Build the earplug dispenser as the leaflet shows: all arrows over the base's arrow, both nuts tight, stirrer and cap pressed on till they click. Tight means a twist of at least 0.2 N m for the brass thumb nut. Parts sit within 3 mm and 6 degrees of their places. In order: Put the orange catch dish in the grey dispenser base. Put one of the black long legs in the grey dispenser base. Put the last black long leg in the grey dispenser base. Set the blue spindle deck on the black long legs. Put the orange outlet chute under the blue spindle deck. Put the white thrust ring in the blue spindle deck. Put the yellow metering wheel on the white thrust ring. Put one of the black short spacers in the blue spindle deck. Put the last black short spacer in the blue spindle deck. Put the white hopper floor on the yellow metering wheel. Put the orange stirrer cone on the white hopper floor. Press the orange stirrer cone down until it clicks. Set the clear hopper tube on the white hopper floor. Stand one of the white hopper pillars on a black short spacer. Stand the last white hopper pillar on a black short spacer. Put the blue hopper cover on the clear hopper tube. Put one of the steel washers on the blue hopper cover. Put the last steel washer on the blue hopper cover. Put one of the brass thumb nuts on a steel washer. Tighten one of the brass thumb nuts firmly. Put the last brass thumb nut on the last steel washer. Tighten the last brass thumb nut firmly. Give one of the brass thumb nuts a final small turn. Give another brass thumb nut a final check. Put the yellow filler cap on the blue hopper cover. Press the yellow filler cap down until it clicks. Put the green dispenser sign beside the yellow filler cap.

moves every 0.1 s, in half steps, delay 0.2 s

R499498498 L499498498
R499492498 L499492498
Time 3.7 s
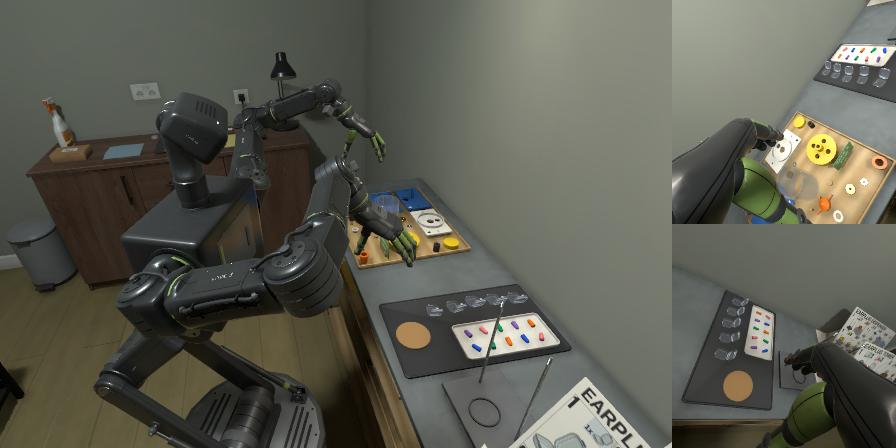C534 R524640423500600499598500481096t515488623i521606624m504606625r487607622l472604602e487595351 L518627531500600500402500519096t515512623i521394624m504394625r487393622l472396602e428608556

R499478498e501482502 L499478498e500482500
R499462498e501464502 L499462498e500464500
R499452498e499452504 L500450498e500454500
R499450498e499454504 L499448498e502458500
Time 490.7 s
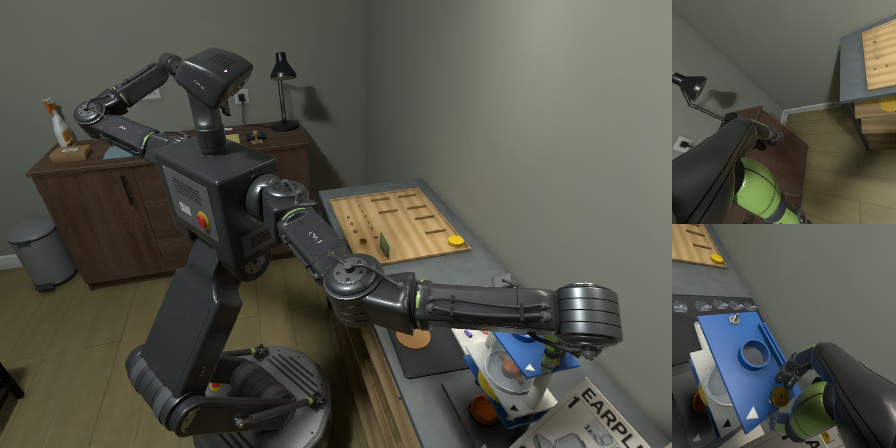C534 R586641352498600503560499580033t515523625i524571626m507571626r490540566l479539560e509607360 L386612597500600500433500426096t515512623i521394624m504394625r487393622l472396602e318593533

R502496502498466498500
R502500504500472500500
hold
R498502504
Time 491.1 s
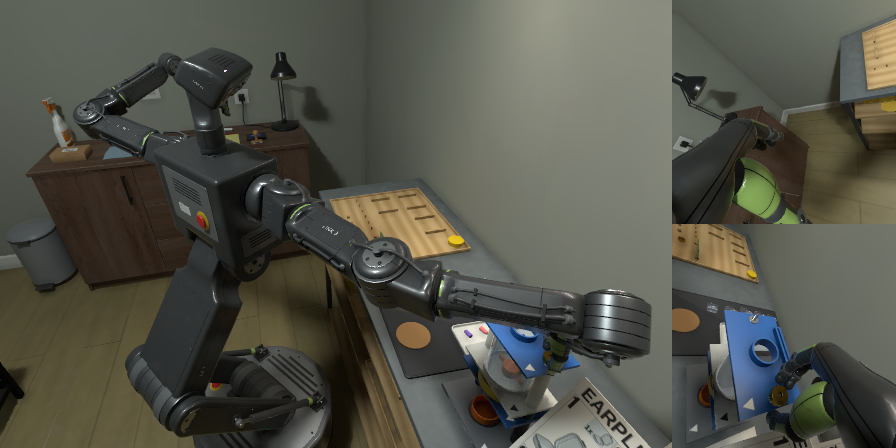C534 R586640351498600502542499591033t515523625i524571626m507571626r490540566l479539560e522604369 L386612597500600500433500426096t515512623i521394624m504394625r487393622l472396602e318593533

hold
hold
hold
R500496502500504500500t500506500i500494500m500494500
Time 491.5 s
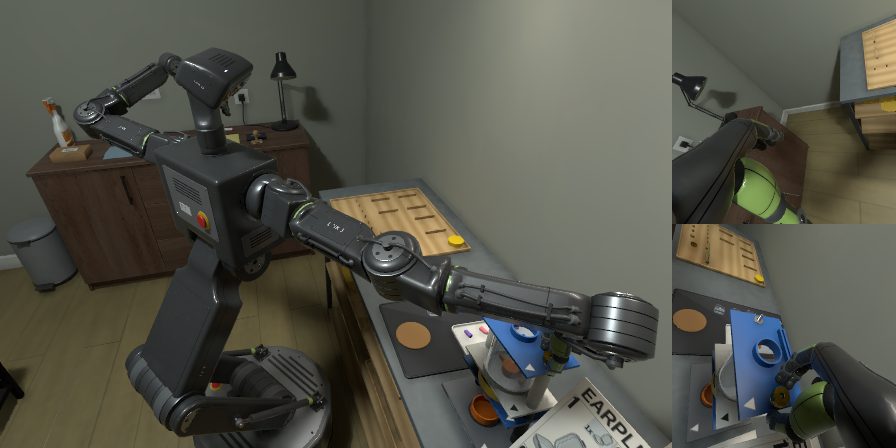C534 R586641351497600502541499591033t515523625i524571626m507571626r490540566l479539560e522604369 L386612596500600500433500426096t515512623i521394624m504394625r487393622l472396602e318593533

R500496502498508500500
R500496500498518500500t500506500i500494500m500494500
R500498502500532500500t500506500i500494500
R498498502500552502500t500505500i500499500m500500499
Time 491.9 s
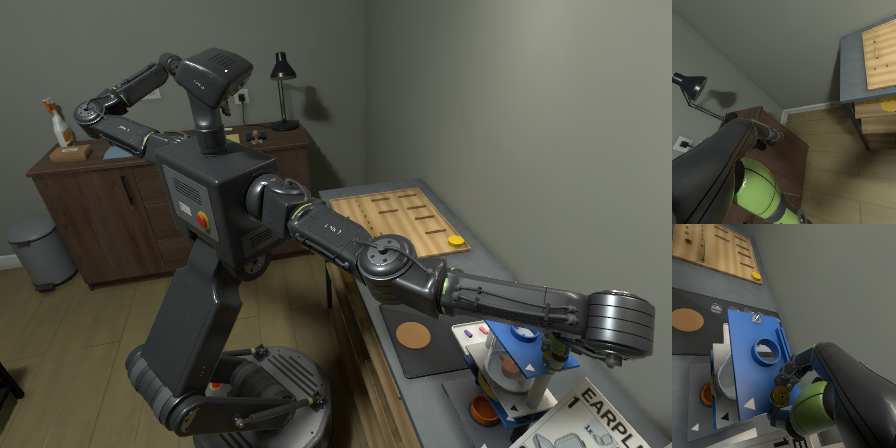C534 R586641351497600502550500587021t515529625i524566626m507565626r490540566l479539560e518605365 L386612597500600500433500426096t515512623i521394624m504394625r487393622l472396602e318593533

R498498502498568502500t500502499i500498499m500498499
R498500502498580500500t502508497i499495498m499495498r500500499l500500499
R498498504498590500500t503514495i498490497m499490497r500500497l500500497
R498498504498596502500t504519494i498489497m499489496l501500497
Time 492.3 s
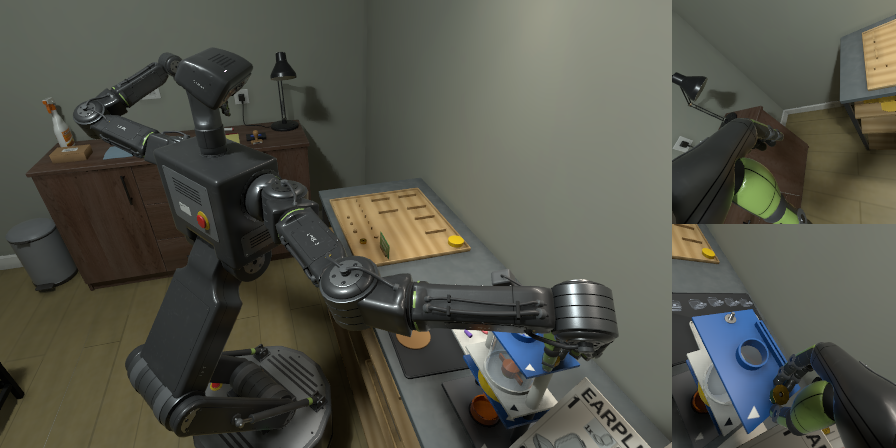C534 R586641351497600502587502550019t514531624i524565625m506565625r490540566l479539559e500608355 L386612596500600500433500426096t515512623i521394624m504394625r487393622l472396602e318593533

R500498504498594500500i498489497r500500497
R500496504498592500500m500491497r500500497l501501497
R500496504498588500500
R500498504498588502500r500500497
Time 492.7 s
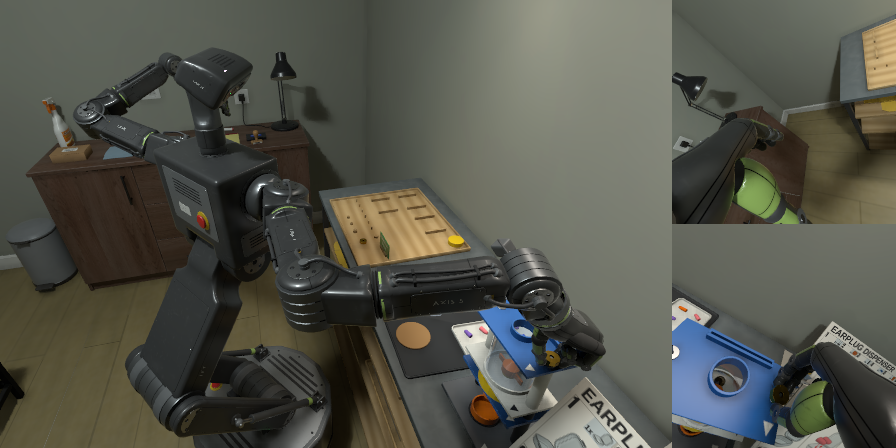C534 R586641352497600502599503483017t515532624i524564626m506563625r490540562l479539555e488599353 L386612597500600500433500426096t515512623i521394624m504394625r487393622l472396602e319593533

R500498504498592502500r500500497l500500498
R502498504498596502500
R502498504496598502500t502517494r500501497l500500498
R502496502496600502500
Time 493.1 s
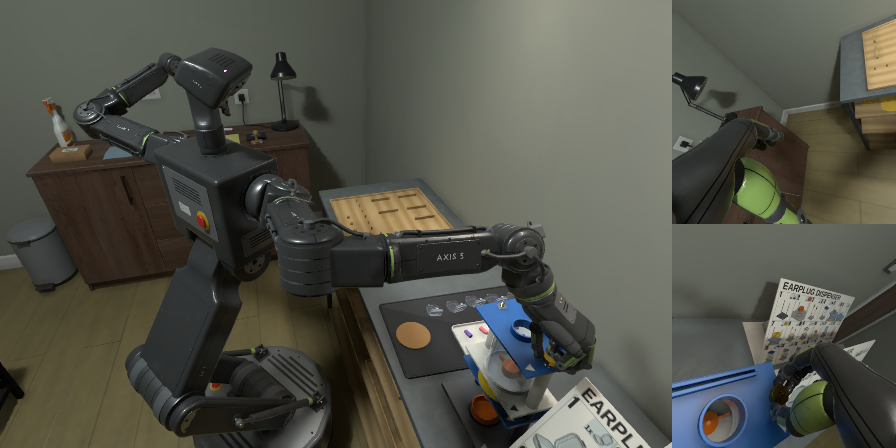C534 R586641352497600503572504431017t515532624i524564626m506563625r490540559l479540553e493587357 L386612597500600500433500426096t515512623i521394624m504394625r487393622l472396602e319593533

R504496502498600502500
R504496502498600502500t502518494m500493497r499501499l500501499
R502496500498600502500e585522544
R502496500498596502500
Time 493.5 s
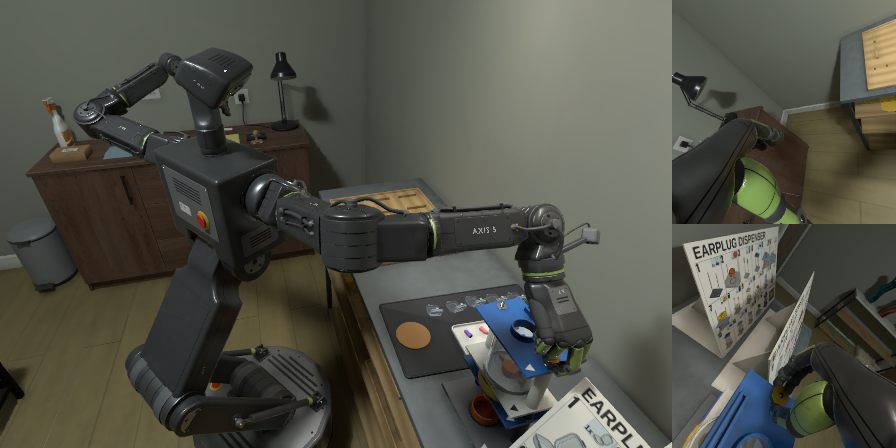C534 R586641352498600502507502400017t514531624i524563625m506563625r490541557l479540552e509587364 L386612597500600500433500426096t515512623i521394624m504394625r487393622l472396602e318593533

R502496500498574502500r500501499l500501499
R502498500500550502500
R500496498500538500500
R500496498500534500500e531508525
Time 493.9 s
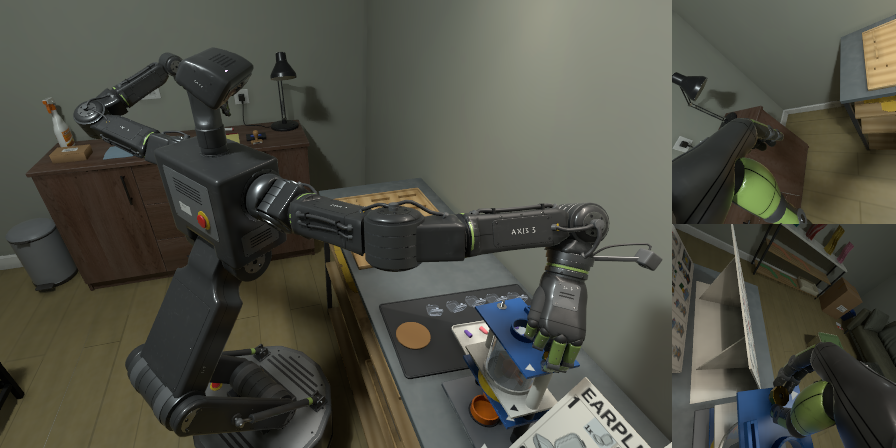C534 R586641352497600502453501412017t513531624i524563625m507563625r490542556l478541551e523594372 L386612597500600500433500426096t515512623i521394624m504394625r487393622l472396602e318593533

R500496500500534502500t505519494r500501500e529492533
R500496500498532502500e529490535
R502496500500520500500
hold
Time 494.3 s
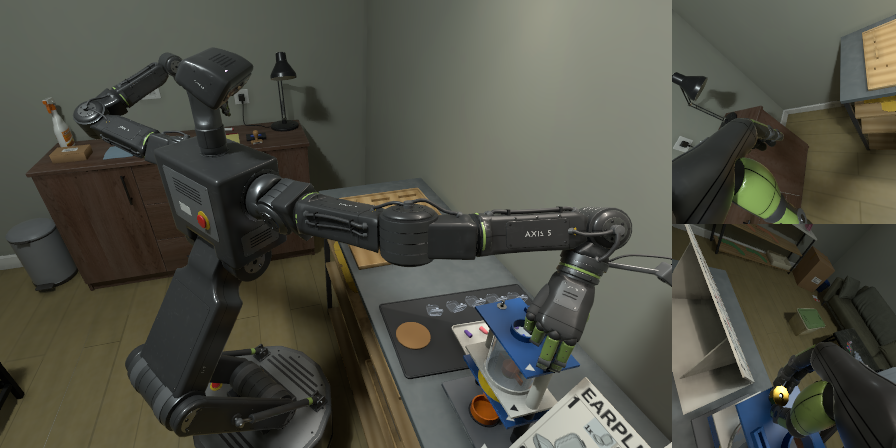C534 R586641352497600502432499426017t514531624i524563625m507563625r490543556l478542551e529594378 L386612597500600500433500426096t515512623i521394624m504394625r487393622l472396602e318593533

hold
hold
R500496500500498498500t504515496i499493498m499494498e496490498
R500496500500494498500t501505499i500498499m500498499e494484497
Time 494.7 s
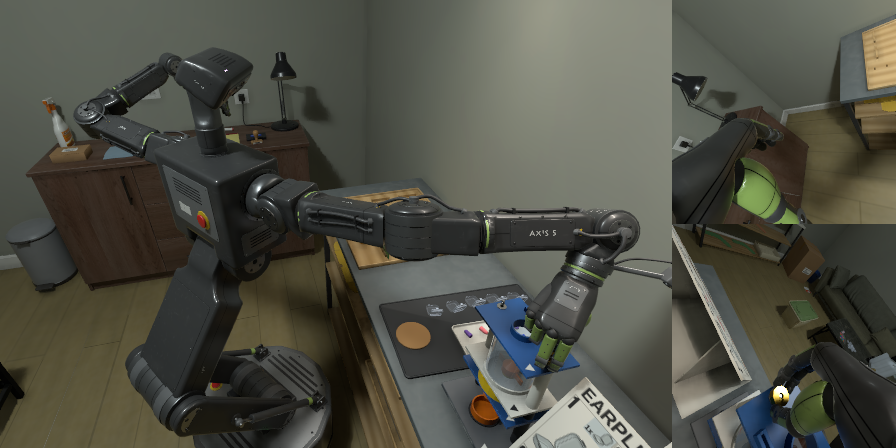C534 R586641352497600502430500429017t513531624i524563625m507563625r490543556l478542551e530594379 L386612597500600500433500426096t515512623i521394624m504394625r487393622l472396602e318593533

R500496500500486500500t500499500i500501500m500501500e490476497
R502496500500476500500t500497500i500503500m501503500
R502494500502450498500t500495500i500505500m500505500e460448480
R500496500502426498500t501494500i500507500m500508500r500498503l500499503
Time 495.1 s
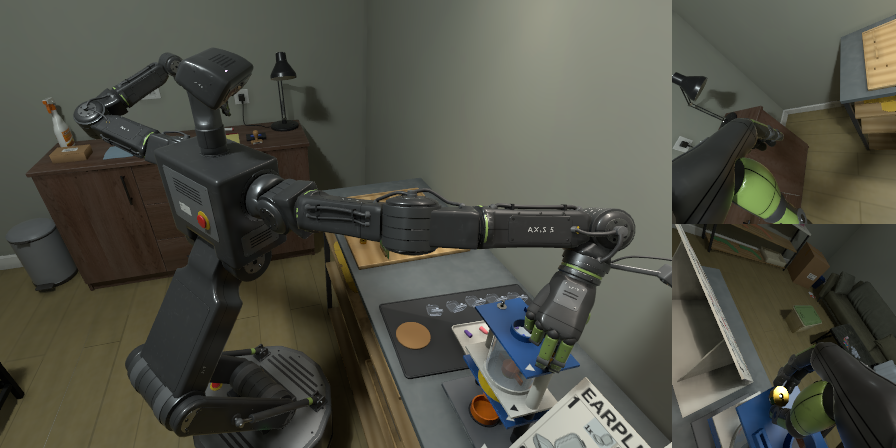C534 R586641351497600501437499422021t513528625i524564625m507564625r490543556l478542551e528590378 L386612597500600500433500426096t515512623i521394624m504394625r487393622l472396602e318593533

R496498500502412498500i500505500m500506500
R496498504504404498500t501498500i500502500m500503500r500498507l501498506
R498496504502400498500r500500504l501499503e416460464
R498498502502400498500m500499500r500499503l500500502
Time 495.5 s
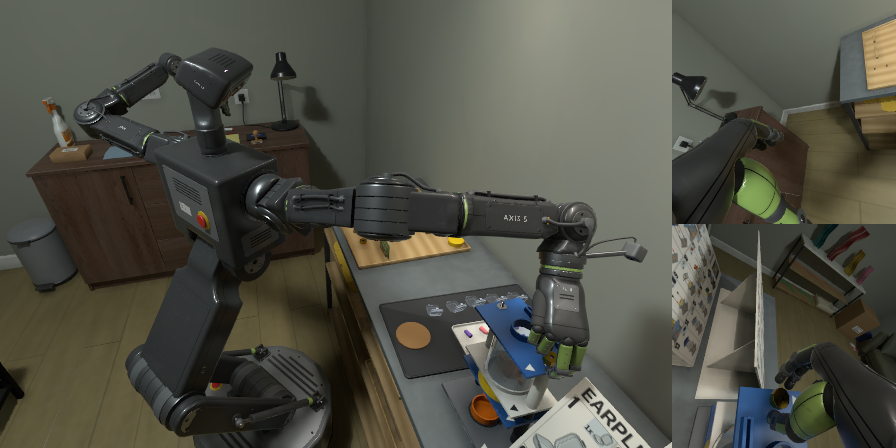C534 R586641351498600502495502400033t514523625i524571625m507572625r490541560l478540554e513578370 L386612597500600500433500426096t515512623i521394624m504394625r487393622l472396602e318593533

R500498502502400498500r500500502l500500502
R500498504502400498500
R502498502502404498500r500500502
R502498502502410498500r500500502l500500502
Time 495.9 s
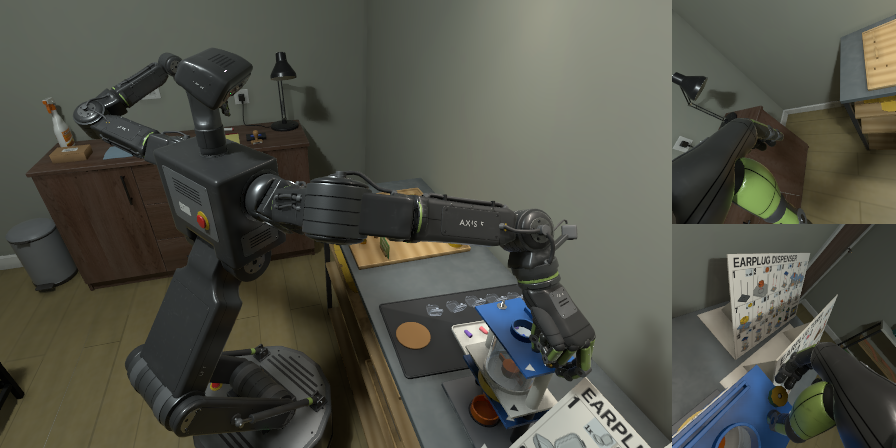C534 R586641352497600502565504424032t515523625i524570625m507571625r490541563l478540557e496577362 L386612597500600500433500426096t515512623i521394624m504394625r487393622l472396602e318593533

R502498502502412498500
R502498502502414498500r500500502
R502498500502414498500l501500501
R500498500502412498500
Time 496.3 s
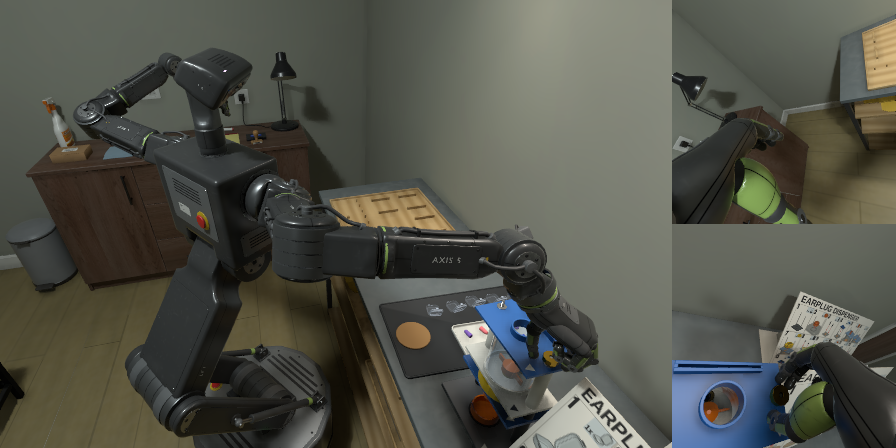C534 R586641352497600502599503488032t515523625i524570625m507571625r490541566l478540559e488588355 L386612597500600500433500426096t515512623i521394624m504394625r487393622l472396602e319593533

R500498502502410498500
R502498502500406496500
R502498502500402496500
R500498502502420498500
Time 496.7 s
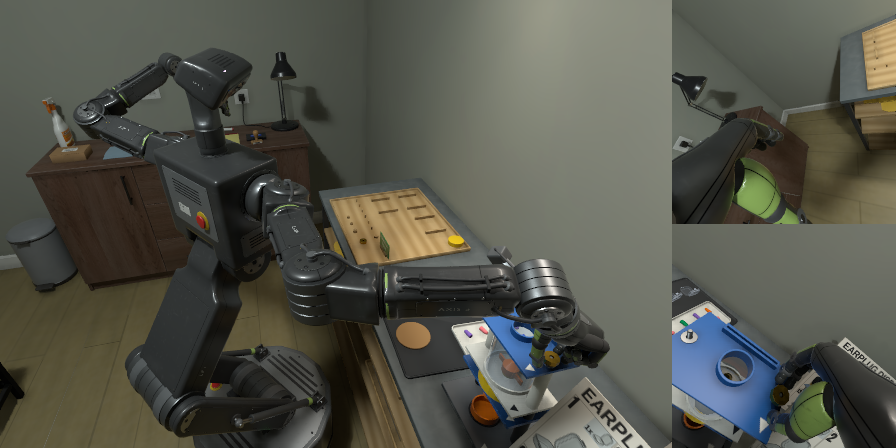C534 R586641351498600502585501553032t515523625i524570625m507571625r490541566l479539560e495603354 L386612597500600500433500426096t515512623i521394624m504394625r487393622l472396602e319593533

R500498502500448500500
R500498502498462500500
R498498502498466500500
R500496502500468500500
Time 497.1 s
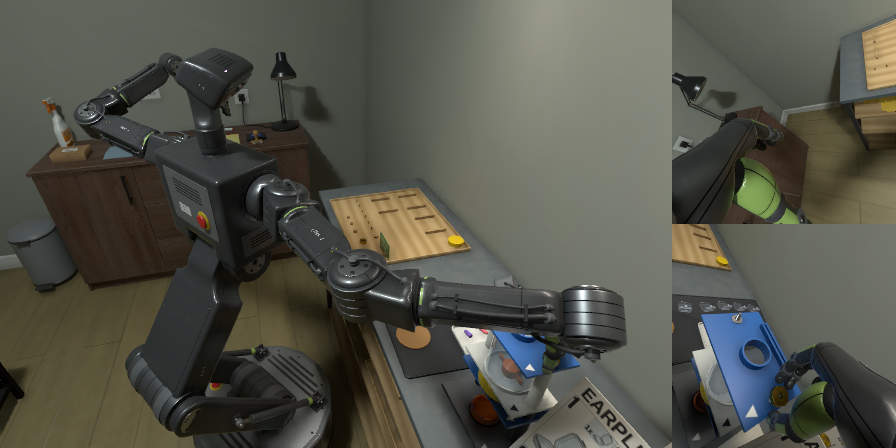C534 R586641351498600502557499582032t515523625i524570625m507571625r490541566l479539560e510605361 L386612597500600500433500426096t515512623i521394624m504394625r487393622l472396602e319593533

R502496502500468500500
R500502504500478500500
hold
R498498500498498500500
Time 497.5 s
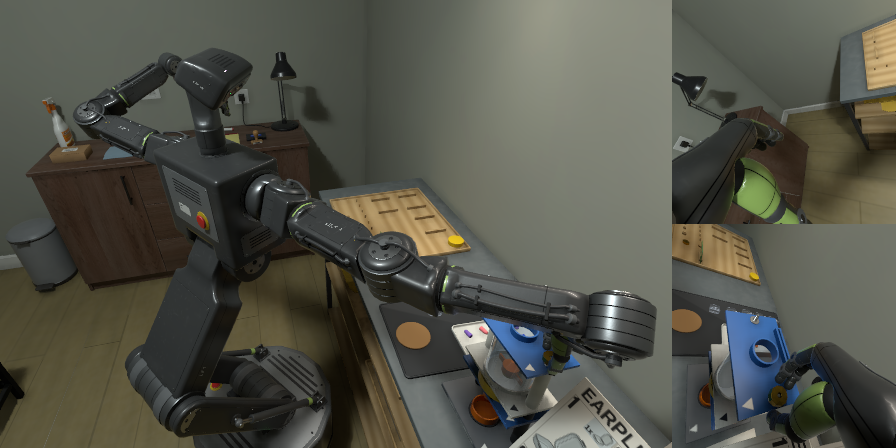C534 R586641352498600503541498591032t515523625i524570625m507571625r490541566l479539560e522604369 L386612597500600500433500426096t515512623i521394624m504394625r487393622l472396602e318593533

hold
hold
R500496502498504500500t500504500i500496500m500496500
R500496502498510500500t500506500i500495500m500495500
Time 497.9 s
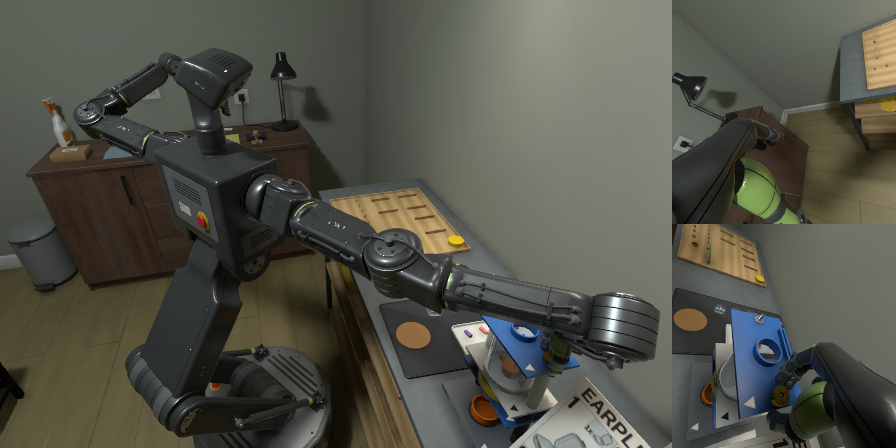C534 R586641351498600502541499591032t515523625i524570625m507571625r490541566l479539560e523603369 L386612596500600500433500426096t515512623i521394624m504394625r487393622l472396602e318593533

R500496502500520500500i500495500m500495500
R500498502500532500500t500505500i500495500m500495500
R498500502498550502500t500505500i499500500m500494500
R498500502500566502500m500497500e407500451
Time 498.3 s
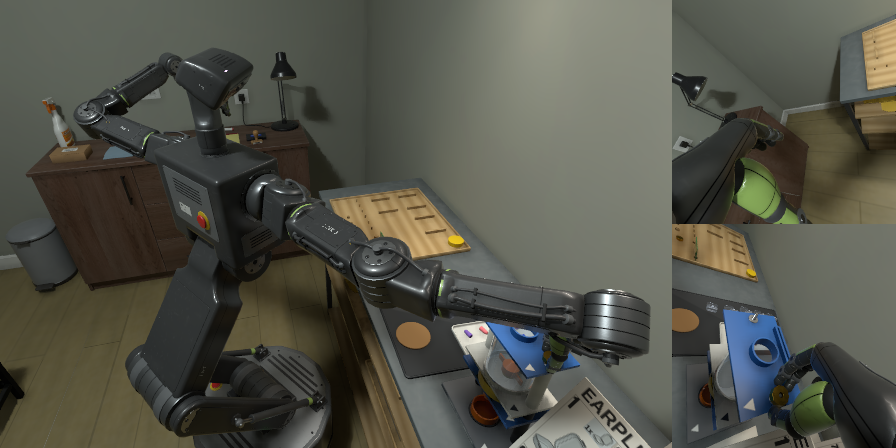C534 R586641351498600502553500585022t515529625i524566626m507566626r490541566l479539560e514605363 L386612597500600500433500426096t515512623i521394624m504394625r487393622l472396602e318593533

R498498502500576500500t501502499i499497499
R498498504498588502500t502509497i500493498m499495497r500500498l500500498
R498498504498596502500t503515495i499489498m499491496r500500497
R498496504498594500500t503518494i499489497m499490495l500500497
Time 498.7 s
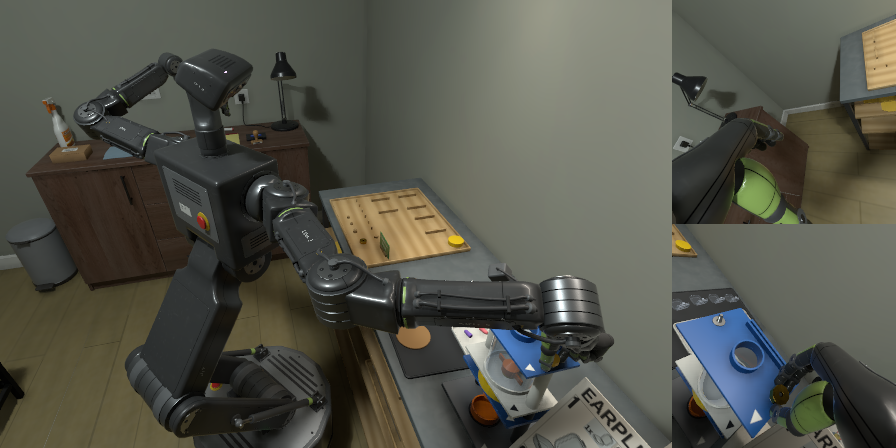C534 R586641351496600502594503535019t514531624i524565625m506564626r490541566l479539559e495603354 L386612596500600500433500426096t515512623i521394624m504394625r487393622l472396602e319594533

R498496504496588500500r500500497
R500496504496586500500r500500497l501500498
R500496504498586502500r500500497l501501498
R501496506498586502500m500491497r500500497l501501498e527436530
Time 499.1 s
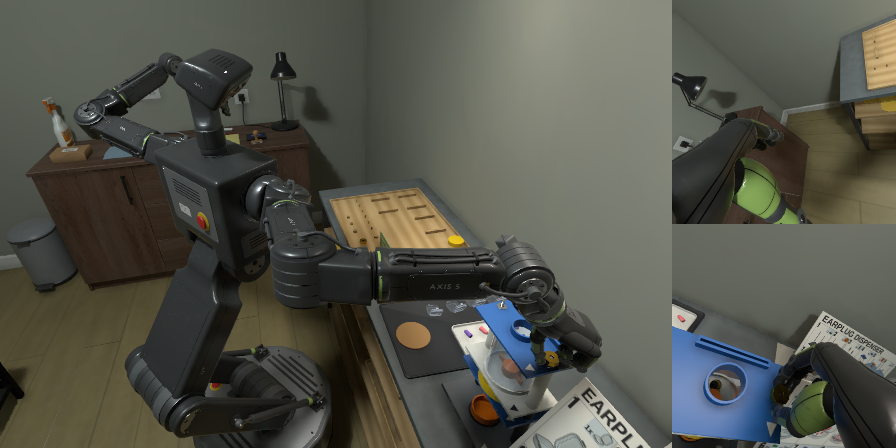C534 R586642351497600502598503478017t514532624i524564625m506563625r490541562l479539556e487588355 L386612597500600500433500426096t515512623i521394624m504394625r487393622l472396602e319594533

R502496504496592502500
R502496504496596502500r500500497l500500498
R502496504496598502500
R504496502498600502500
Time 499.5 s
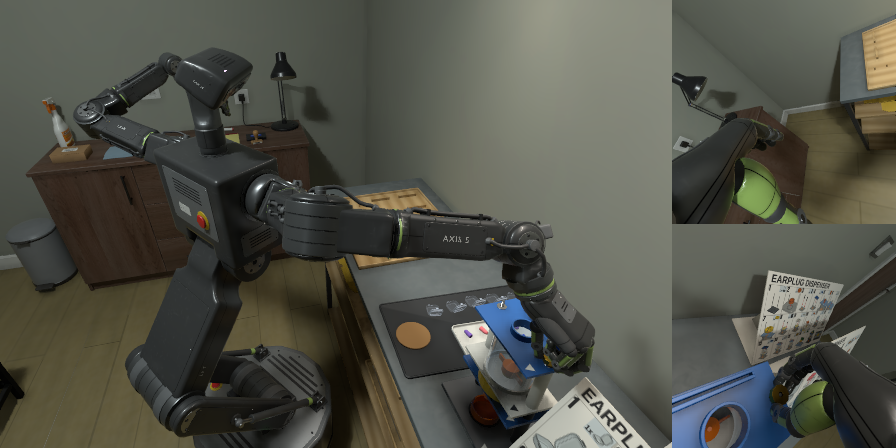C534 R586642352497600503563504422017t514532624i524564625m506563625r490541560l479540554e496577362 L386612597500600500433500426096t515512623i521394624m504394625r487393622l472396602e318593533

R504496502498600502500r499501498l500501498
R504496502496596502500
R504496502498588502500
R504496500498578502500e566532538
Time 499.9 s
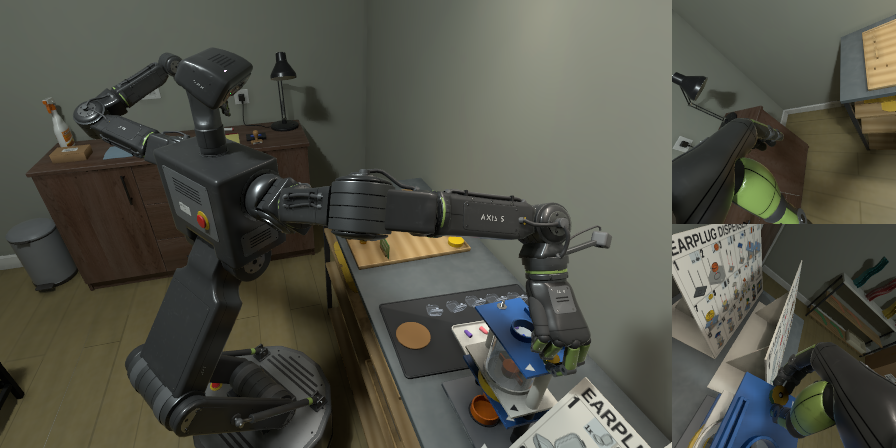C534 R586642352498600502495502400017t513531624i524563625m506563625r490541557l479541552e513578370 L386612597500600500433500426096t515512623i521394624m504394625r487393622l472396602e318593533

R502496500498548502500t505518494r500502499l500501499
hold
R502496500502502500500
hold
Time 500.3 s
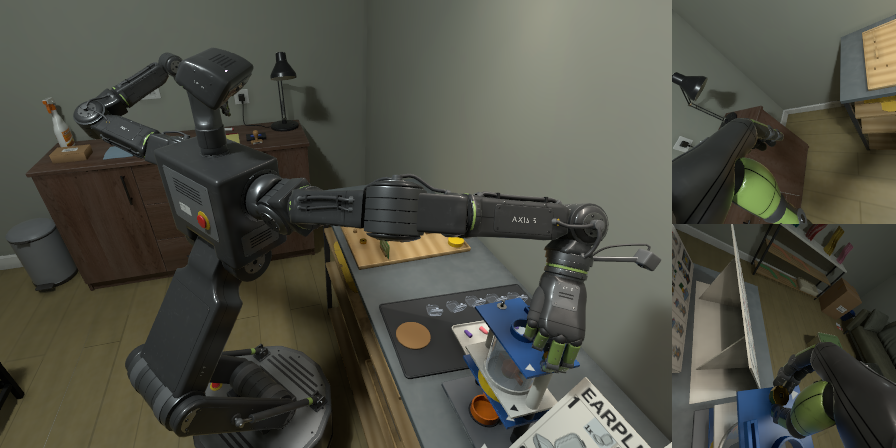C534 R586642352497600501459500409017t513531624i524563625m506563625r490543556l478542551e521583375 L386612597500600500433500426096t515512623i521394624m504394625r487393622l472396602e318593533

R502496500500500500500
Rt504514496i499494498m500494497
R502496500500498500500t501505499i500498499m500498499
R502496500500494500500t500499500i500501500m500501500
R502496500500486500500t500497500i500503500m500503500
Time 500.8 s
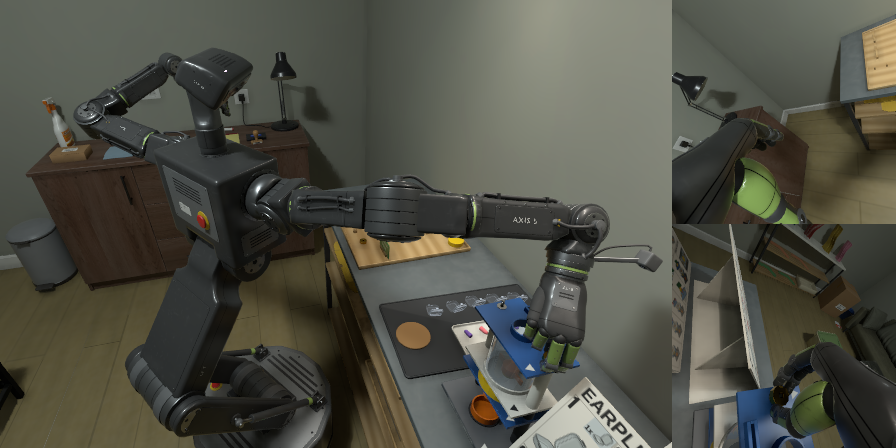C534 R586642352497600502459500409017t514531624i524563625m507563625r490543556l478542551e522583375 L386612597500600500433500426096t515512623i521394624m504394625r487393622l472396602e318593533

R502496500502474498500t500495500i500505500m500505500
R500496500502442498500t501494500i500506500m500508500r500498504l500498503
R498496502502410498500m500505500r500499503l501497505
R496496502502396498500t501498500r500498507l501498506
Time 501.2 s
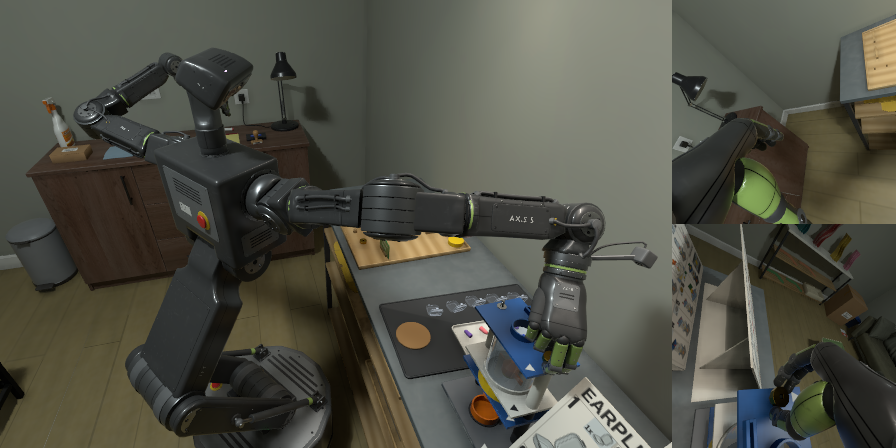C534 R586641351498600502474502404025t513526624i524567625m507566625r490543556l478542551e516579372 L386612597500600500433500426096t515512623i521394624m504394625r487393622l472396602e318593533

R496498502502394498500r500500504e414480462
R498498502502392498500t501500500r500500504l500500503
R500498504502394498500r500500502
R502498502502402496500r500500502l500500502
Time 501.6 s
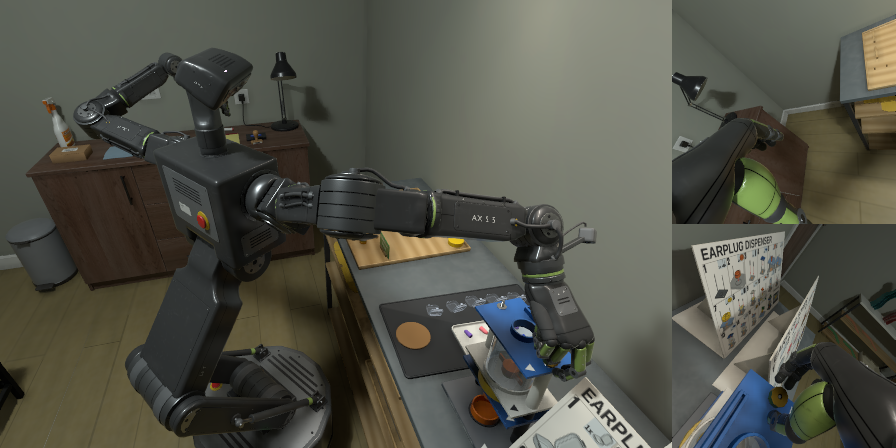C534 R586641351497600502548503413032t514523624i524570625m507570625r490541562l479540557e498575364 L386612597500600500433500426096t515512623i521394624m504394625r487393622l472396602e318593533

R502500500502410496500r500500502
R502498500502414498500r500500502
R500498502502416498500r500499501l501499501
R500498502502416498500r500499501
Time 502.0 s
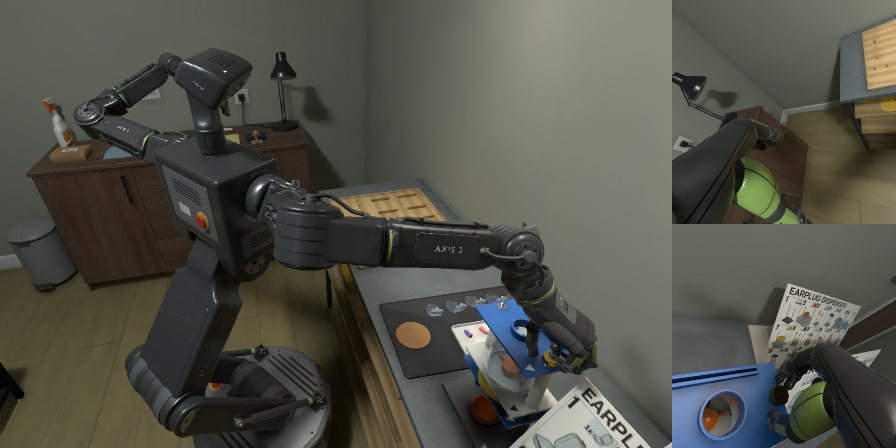C534 R586641352498600502594503466032t515523624i524571625m507570625r490541565l478540559e488586356 L386612597500600500433500426096t515512623i521394624m504394625r487393622l472396602e319593533

R502498500500412498500
R502498500500408498500
R502498502500408498500
R502498502500412498500
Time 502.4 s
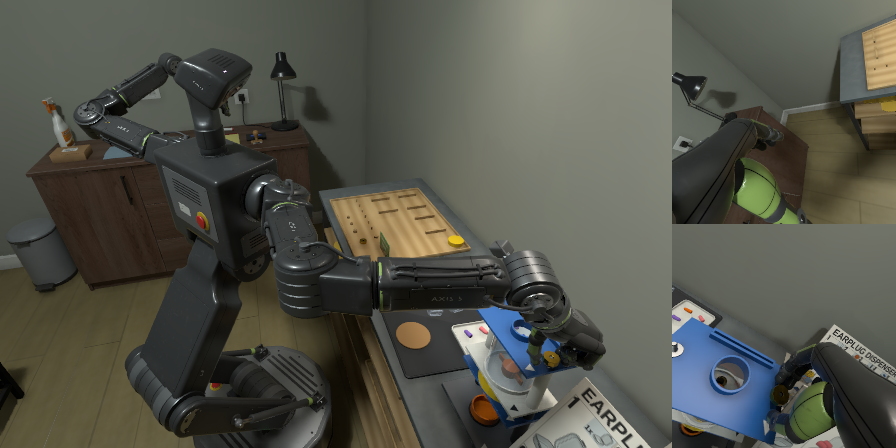C534 R586641351497600502593502537032t515523624i524571625m507570625r490540566l479539560e493602354 L386612597500600500433500426096t515512623i521394624m504394625r487393622l472396602e319593533

R500498502500420498500
R500500502500450500500
R498500502
hold
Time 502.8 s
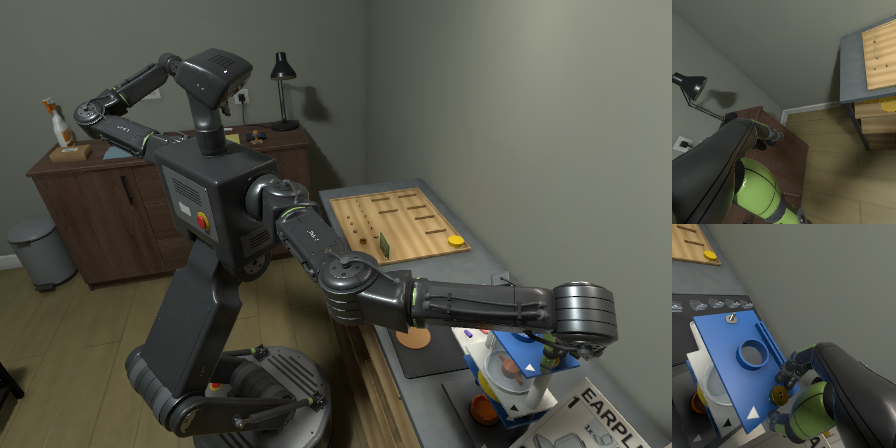C534 R586641351498600503562499578032t515523624i524571625m507570625r490540566l479539560e510605360 L386612597500600500433500426096t515512623i521394624m504394625r487393622l472396602e319593533

R498498500500500500500
R500498502
hold
hold
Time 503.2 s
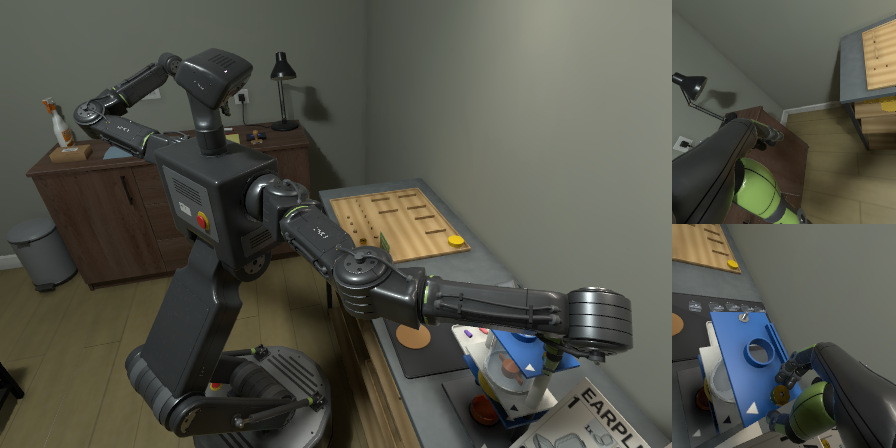C534 R586641351498600503560499580032t515523624i524571625m507570625r490540566l479539560e510605361 L386612596500600500433500426096t515512623i521394624m504394625r487393622l472396602e318593533

hold
R500498502498504500500t500505500i500496500m500495500
R500498502498510500500
R500498502500520500500i500496500m500495500
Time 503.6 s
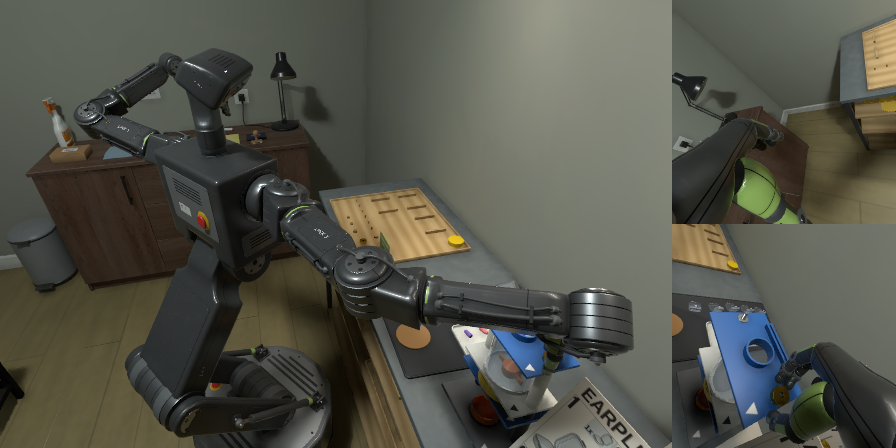C534 R586641351497600502561500579031t515524624i524570625m507570625r490540566l479539560e510605360 L386612597500600500433500426096t515512623i521394624m504394625r487393622l472396602e319593533

R500498502500532500500t500504500i500496500m500495500
R500498502498560502500t500504500i500496500m500499500
R498498502496586502500t500504500i499500500e409468468
R496498504498594502500t500500499i499500500m500499500
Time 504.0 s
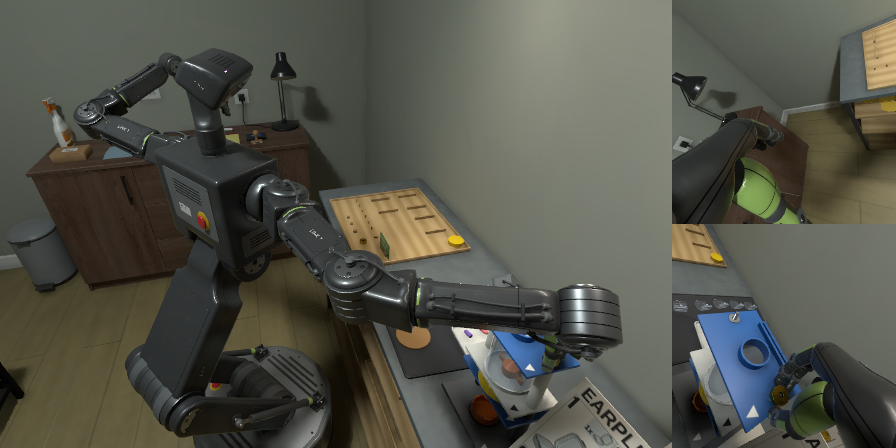C534 R586641351497600502575501566021t515529624i524566625m507565626r490540566l479539560e501605356 L386612597500600500433500426096t515512623i521394624m504394625r487393622l472396602e318593533

R498496504498592500500t501506498i499496499m500495498r500500499l500501499
R500496504498588500500t502512496i499491498m499491497r500500497l500500497
R500498504498586500500t502517495i499489497m499489495
R502498504498586500500m499490496r500500497l501500497
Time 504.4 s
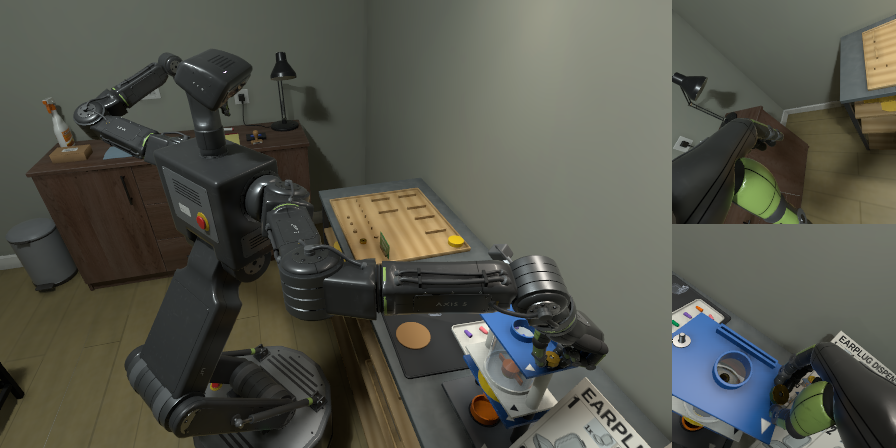C534 R586641351497600502600503497019t515531624i524565625m506564625r490540565l479539559e488592354 L386612597500600500433500426096t515512623i521394624m504394625r487393622l472396602e319594533

R502498504498588502500m500492497r500500497l501501497e525426536
R502498504498590502500t503516495
R502498502498594502500r500500497l500500498
R502498502498600500500r500500497l500500498
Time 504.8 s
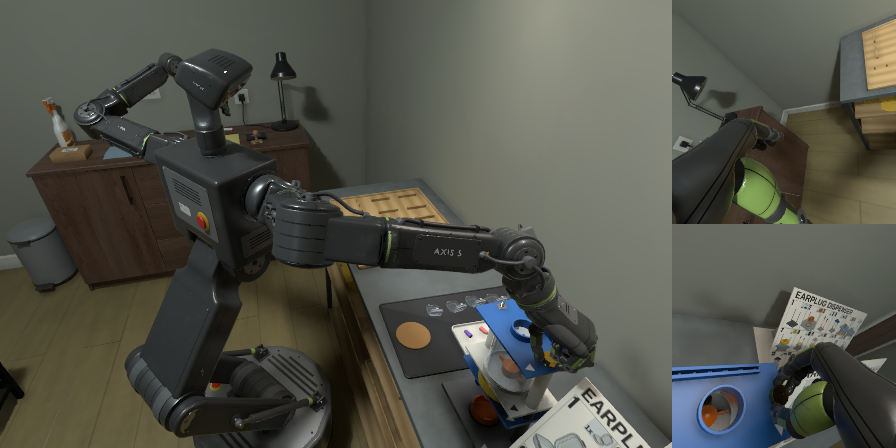C534 R586641352497600502583504444017t514531624i525564625m506562625r490540562l479540555e493576362 L386612597500600500433500426096t515512623i521394624m504394625r487393622l472396602e318593533

R504498502498606500500
R504498502498608502500t503517495r500501497l500501498
R504498500498608502500
R504498500498606502500
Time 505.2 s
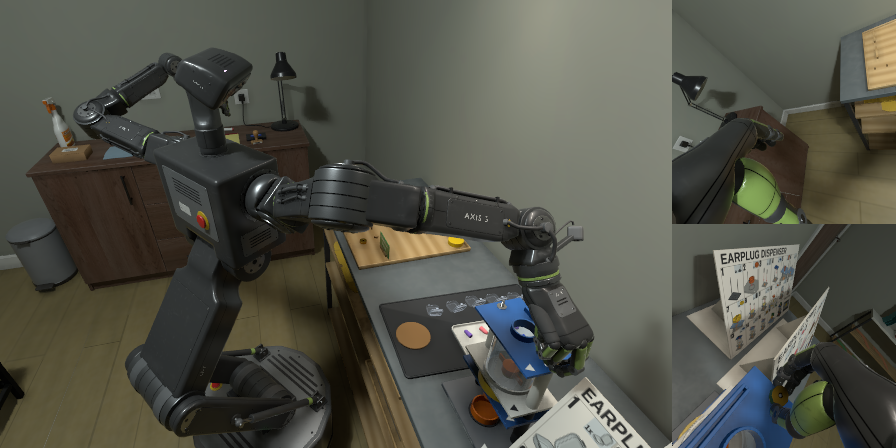C534 R586641352498600502523502403017t514531624i525563625m506562625r490540559l479540553e509574371 L386612597500600500433500426096t515512623i521394624m504394625r487393622l472396602e318593533

R502498500500580502500
R500498500502538502500i498493498r499501499l500501499
hold
hold
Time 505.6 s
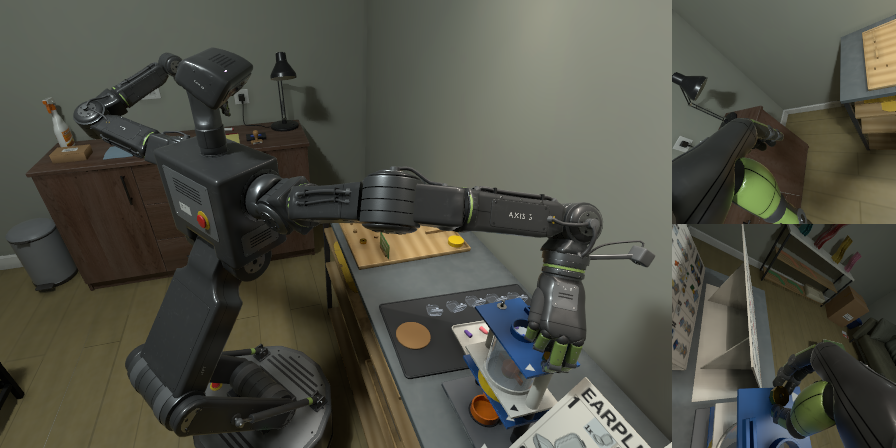C534 R586642351497600502459500409017t513531624i524563625m506562625r490541557l479540552e522581376 L386612597500600500433500426096t515512623i521394624m504394625r487393622l472396602e318593533

R500498500500498500500t504512496i499495498m500495498
R500498500500496500500t501504499i500498499m500499499
R500498500500488500500t499499500i500501500m500501500
R502498498502474500500t499497500i500503500m500504500
